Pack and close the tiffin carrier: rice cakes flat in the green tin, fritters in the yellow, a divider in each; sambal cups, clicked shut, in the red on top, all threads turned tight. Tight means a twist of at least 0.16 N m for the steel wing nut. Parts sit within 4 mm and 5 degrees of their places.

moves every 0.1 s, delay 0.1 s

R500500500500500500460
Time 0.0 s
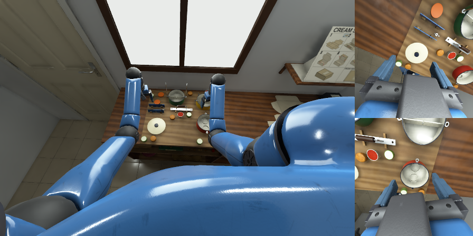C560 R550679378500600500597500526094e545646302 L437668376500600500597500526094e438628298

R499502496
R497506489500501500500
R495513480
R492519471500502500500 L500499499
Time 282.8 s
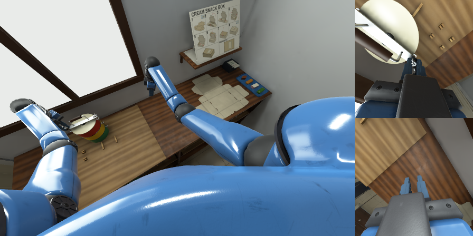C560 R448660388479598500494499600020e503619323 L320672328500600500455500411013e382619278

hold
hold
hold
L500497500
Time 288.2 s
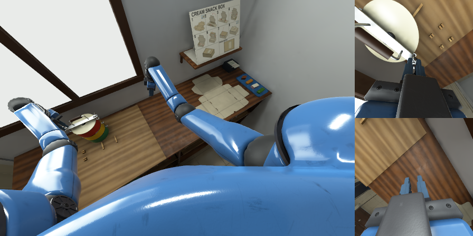C560 R448660388479598500494499600020e503619322 L320671328500600500456500410011e382619278

hold
hold
hold
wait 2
L500500499
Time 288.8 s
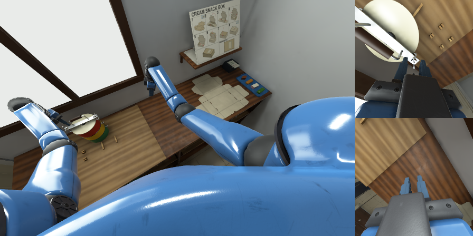C560 R448660388479598500494499600020e503619322 L320670328500600500456500410046e382619279

hold
L500500500500497500500
L500500500500479500500
L501499500500458500500
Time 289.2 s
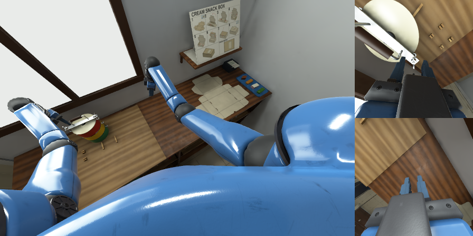C560 R448660388479598500494499600020e503619322 L320671328500600500457500410045e382619278

L501499499500447500500
L500500500500445500500
L500500500500445500500
L500499500500445500500
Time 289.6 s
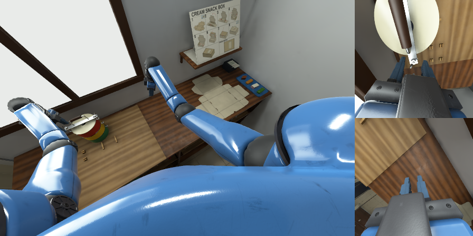C560 R448660388479598500494499600020e503619322 L320671328500600500538500408046e382619278

L500499499500446500500
L500499499500446500500
L501500500500445500500
L501500500500445500500
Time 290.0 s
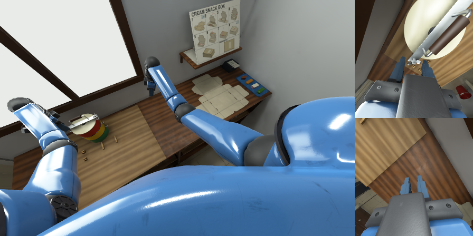C560 R448660388479598500494499600020e503619322 L320670328500600500590500456046e382619278

L500500500500445500500
L500499499500445500500
L500499499500445500500
L500500500500446500500
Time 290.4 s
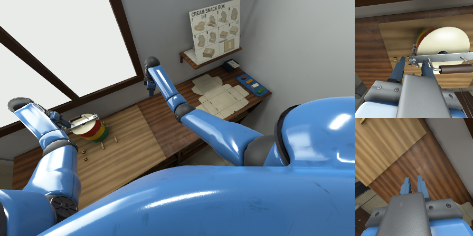C560 R448660388479598500494499600020e503619322 L320670328500600500588500547046e382619278

L500500500500445500500
L501499500500445500500
L500499500500445500500
L500499500500445500500
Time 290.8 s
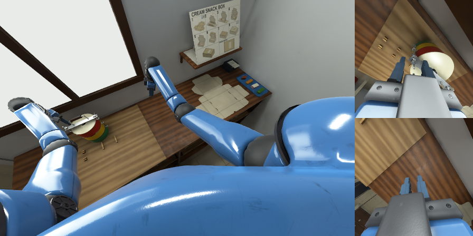C560 R448660388479598500494499600020e503619322 L320670328500600500534500594046e382619279

L500499499500445500500
L500499499500445500500
L500500500500445500500
L500500500500446500500
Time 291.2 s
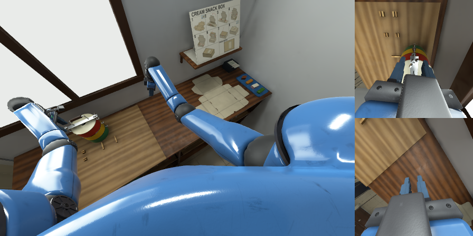C560 R448660388479598500494499600020e503619322 L320670328500600499444501583046e382619279

L501499500500446500500
L501499500500445500500
L500499500500445501500
L500499500500445501500
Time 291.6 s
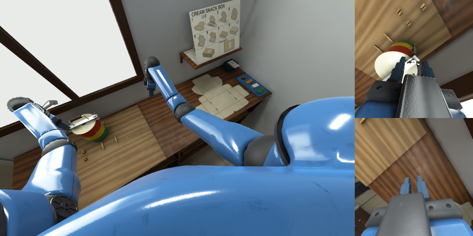C560 R448660388479598500494499600020e503619322 L320670328501600500401501515046e382619279

L500500500500445500500
L500500500500448500500
L500499500500466500500
hold
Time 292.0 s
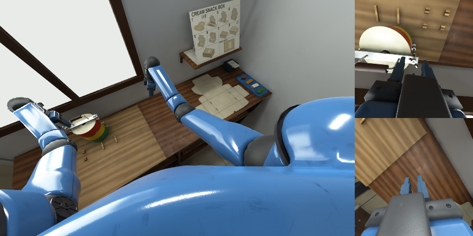C560 R448660388479598500494499600020e503619322 L320670328500600500419500441045e382619279

hold
L500500499500500500465
hold
hold
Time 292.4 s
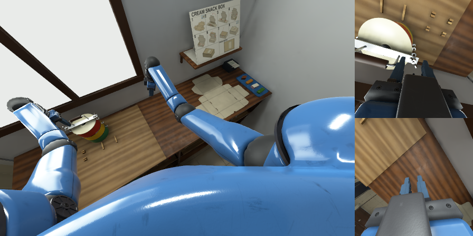C560 R448660388479598500494499600020e503619322 L320670328501600500422500437042e382619278

hold
hold
L500499500
L500499500500503500500
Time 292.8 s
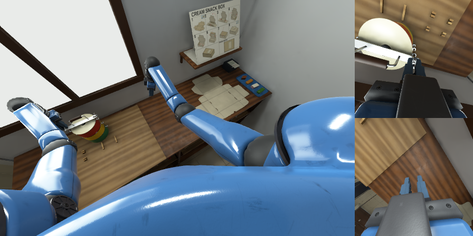C560 R448660388479598500494499600020e503619322 L320670328501600500422500437011e382619278

L500500500500521500500
L500500500501542500497
L500500500501552500509
L500500500500555500500
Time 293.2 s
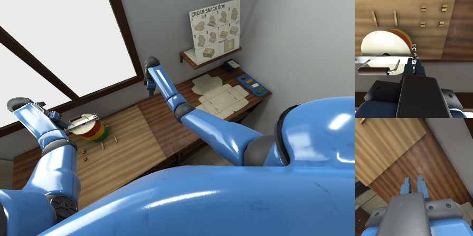C560 R448660388479598500494499600020e503619323 L320670328501600500401501485006e382619278

L500500500500555500500
L500500500500555500500
L500500499500555500500
L500500499500555500500
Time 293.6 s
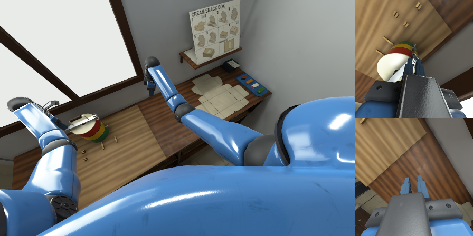C560 R448660388479598500494499600020e503619322 L320670328500600500417501555010e382619279

L500500499500555500500
L500500500500555500500
L500500500500555500500
L500500500500555500500
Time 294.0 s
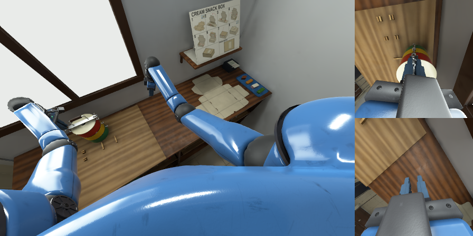C560 R448660388479598500494499600020e503619323 L320670328500600500495500600010e382619279

L500500499500555500500
L500500499500555500500
L500500499500555500500
L500500500500555500500
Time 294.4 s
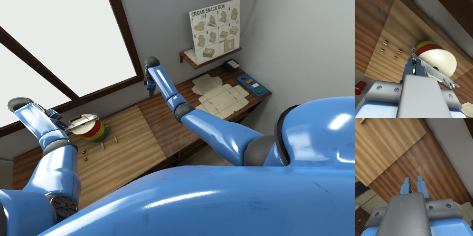C560 R448660388479598500494499600020e503619322 L320670328500600500571500571010e382619278

L500500500500555500500
L500500500500555500500
L500500499499555500500
L500500499499555500500
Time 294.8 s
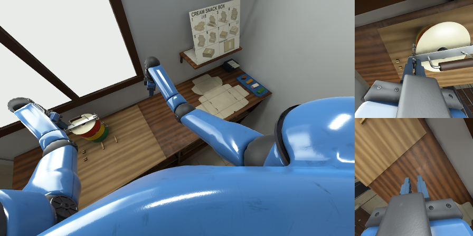C560 R448660388479598500494499600020e503619323 L320670328500600500600500495010e382619279

L500499500500555500500
L500499500500555500500
L500500500500555500500
L500500500500555500500
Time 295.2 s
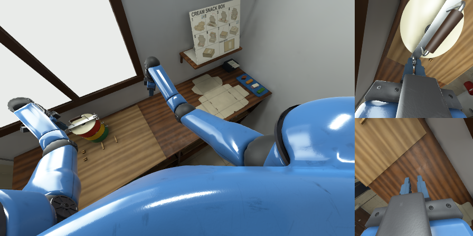C560 R448660388479598500494499600020e503619322 L320670328500600500563500422010e382619279

L500500500501555500500
L500500500501555500500
L501500500500555500500
L501500500500552500500
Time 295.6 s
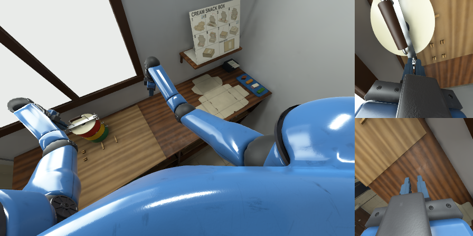C560 R448660388479598500494499600020e503619322 L320671328500600500485500401010e382619278

L501500500500534500500
L500499500500513500500
hold
hold
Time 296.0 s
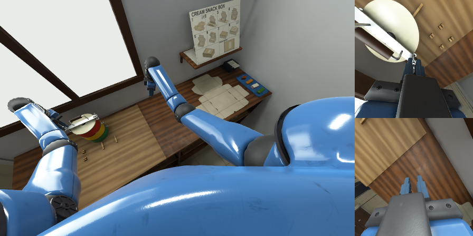C560 R448660388479598500494499600020e503619322 L320671328500600500456500410010e382619278

L500499500500500500535
hold
hold
hold
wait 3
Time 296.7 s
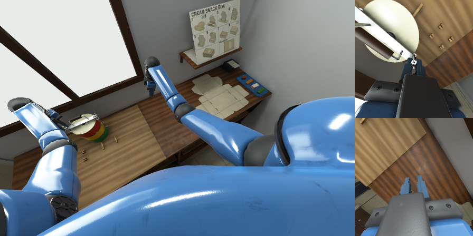C560 R448660388479598500494499600020e503619322 L320670328500600500456500410028e382619279

hold
hold
hold
L501500499500497500500
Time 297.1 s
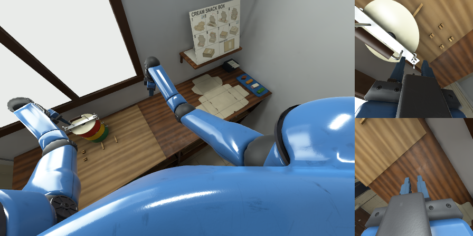C560 R448660388479598500494499600020e503619322 L320670328500600500456500410045e382619279

L501500499500479500500
L500500500500458500500
L500500500500447500500
L500499500500445500500
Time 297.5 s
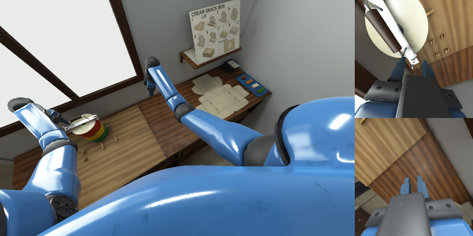C560 R448660388479598500494499600020e503619322 L320671328500600500508500400045e382619278

L500499499500445500500
L500500499500445500500
L500500499500445500500
L500500500500446500500
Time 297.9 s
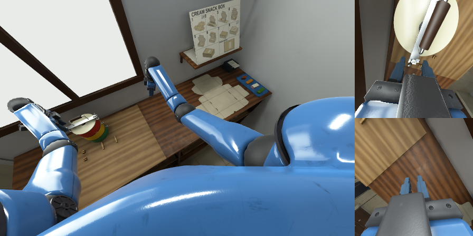C560 R448660388479598500494499600020e503619322 L320670328500600500579500439045e382619278

L501500500500445500500
L501499500500445500500
L500499500500445500500
L500500500500445500500
